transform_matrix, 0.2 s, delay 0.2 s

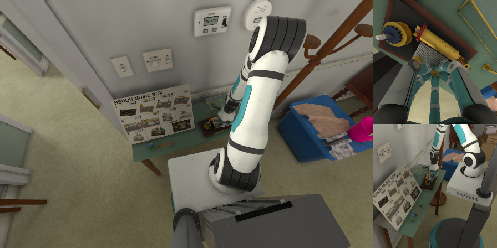R 410 -170 66, 0 0 -100, -18 -98 0, 16, tips 0 -16 145, 15 -6 146, 10 13 146, -10 13 146, -15 -5 146. Camera 5 172 915, 46 -10 -88, -21 -98 0
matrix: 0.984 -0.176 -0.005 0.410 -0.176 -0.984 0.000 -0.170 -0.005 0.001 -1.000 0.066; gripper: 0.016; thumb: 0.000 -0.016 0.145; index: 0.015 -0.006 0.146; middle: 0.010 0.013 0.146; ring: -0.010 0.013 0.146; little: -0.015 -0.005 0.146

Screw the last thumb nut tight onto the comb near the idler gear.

matrix: 0.834 -0.552 0.001 0.410 -0.552 -0.834 -0.002 -0.170 0.002 0.001 -1.000 0.066; gripper: 0.001; thumb: 0.000 -0.012 0.142; index: 0.005 -0.001 0.140; middle: 0.003 0.005 0.140; ring: -0.005 0.005 0.140; little: -0.005 -0.001 0.139
